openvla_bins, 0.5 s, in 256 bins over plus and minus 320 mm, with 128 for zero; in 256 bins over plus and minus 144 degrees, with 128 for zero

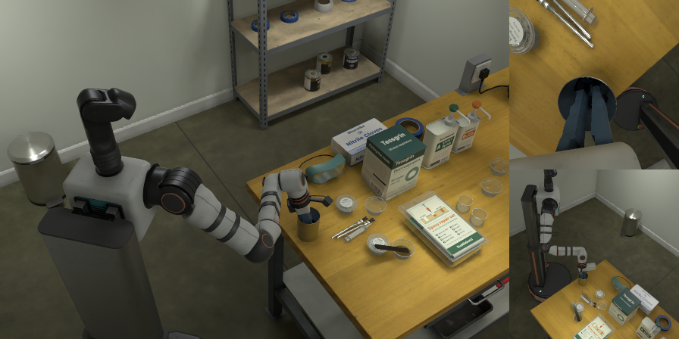R 176 171 1777, 30 67 68, 1 71 -70, 13. Camera 1458, -2 -70 -71

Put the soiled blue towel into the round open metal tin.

124 109 112 128 138 118 142
